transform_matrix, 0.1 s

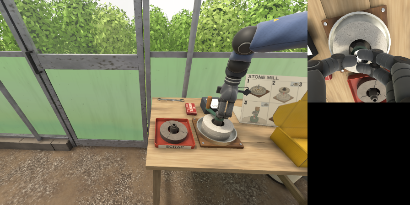R 693 -272 927, -1 0 -100, -98 19 1, 0, tips 0 -14 159, 15 6 158, -15 5 158. Base. Head 7 32. Camera 145 6 1331, 84 10 -54, 12 -99 0
matrix: -0.195 -0.981 -0.006 0.693 -0.981 0.195 0.000 -0.272 0.001 0.005 -1.000 0.927; gripper: 0.000; thumb: 0.000 -0.014 0.159; index: 0.015 0.006 0.158; middle: -0.015 0.005 0.158
base: 0.000 0.000 0.000
head: 0.120 0.566

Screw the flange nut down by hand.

matrix: -0.584 -0.812 -0.007 0.691 -0.812 0.584 -0.006 -0.274 0.009 0.002 -1.000 0.927; thumb: 0.000 -0.009 0.155; index: 0.015 0.005 0.158; middle: -0.015 0.004 0.158
